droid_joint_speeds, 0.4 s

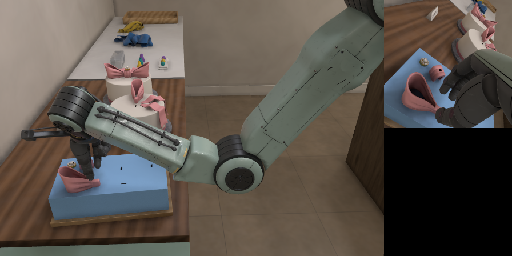R joints -36 27 92 -40 -110 67, 610 236 1010, 0 0 -100, 67 -74 0, 25, tips 19 34 149, 31 78 150, 8 78 150, -13 48 80. Torso joints 735. Base. Camera 14 631 1523, 50 -70 -51, -82 -58 -1

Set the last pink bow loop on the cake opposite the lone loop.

[0.00, -0.01, -0.02, 0.01, 0.03, 0.02, 0.78, 0.000, 0.000, 0.000, 0.000, 0.000, 0.000, 0.000, 0.000, 0.000, 0.000, 0.000, 0.000, 0.000, 0.000, 0.000, 0.000]
